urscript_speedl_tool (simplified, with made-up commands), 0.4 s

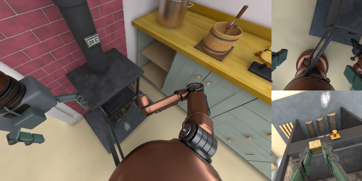R -24 857 365, -28 92 29, -72 0 -69, 27. L -232 345 84, 0 100 0, 73 0 69, 138. Camera 1381, 0 86 51, 100 0 0

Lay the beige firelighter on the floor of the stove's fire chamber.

right: speedl(in_tool([-0.166, 0.052, 0.095, -0.01, -0.37, -0.01]), a=5)
right: rq_move(216)
left: speedl(in_tool([0.000, 0.000, 0.000, 0.00, 0.00, 0.00]), a=5)
left: rq_move(0)
